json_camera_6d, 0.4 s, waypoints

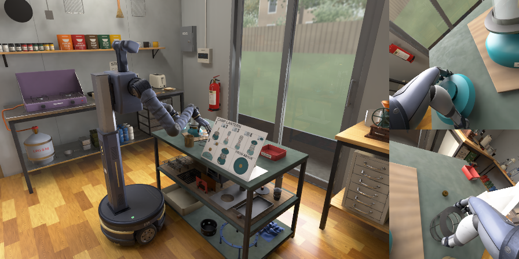R 77 31 1871, 1 94 35, 94 11 -31, 84, tips 15 -1 124, 21 99 126, 4 98 125, -13 95 122, -28 95 106. L -134 -17 2186, 1 94 35, -78 22 -58, 96, tips 15 21 118, 21 -109 123, 4 -110 124, -12 -107 121, -28 -103 103. Base. Camera 1503, -1 -94 -35
{"right": {"position": [0.077, 0.031, 1.871], "rotation": [0.331, -0.330, 0.884, 0.944, 0.106, -0.314], "gripper": 0.084, "thumb": [0.015, -0.001, 0.124], "index": [0.021, 0.099, 0.126], "middle": [0.004, 0.098, 0.125], "ring": [-0.013, 0.095, 0.122], "little": [-0.028, 0.095, 0.106]}, "left": {"position": [-0.134, -0.017, 2.186], "rotation": [0.626, 0.264, -0.734, -0.780, 0.223, -0.585], "gripper": 0.096, "thumb": [0.015, 0.021, 0.118], "index": [0.021, -0.109, 0.123], "middle": [0.004, -0.110, 0.124], "ring": [-0.012, -0.107, 0.121], "little": [-0.028, -0.103, 0.103]}, "base": [0.000, 0.000, 0.000]}

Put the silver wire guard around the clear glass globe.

{"right": {"position": [0.068, -0.115, 1.836], "rotation": [0.319, -0.334, 0.887, 0.948, 0.101, -0.302], "gripper": 0.069, "thumb": [0.015, 0.008, 0.126], "index": [0.021, 0.096, 0.127], "middle": [0.004, 0.091, 0.125], "ring": [-0.013, 0.095, 0.122], "little": [-0.028, 0.095, 0.106]}, "left": {"position": [-0.134, -0.017, 2.185], "rotation": [0.626, 0.265, -0.734, -0.780, 0.223, -0.585], "gripper": 0.096, "thumb": [0.013, 0.014, 0.120], "index": [0.020, -0.106, 0.123], "middle": [0.006, -0.105, 0.125], "ring": [-0.012, -0.103, 0.122], "little": [-0.028, -0.103, 0.103]}, "base": [0.000, 0.000, 0.000]}
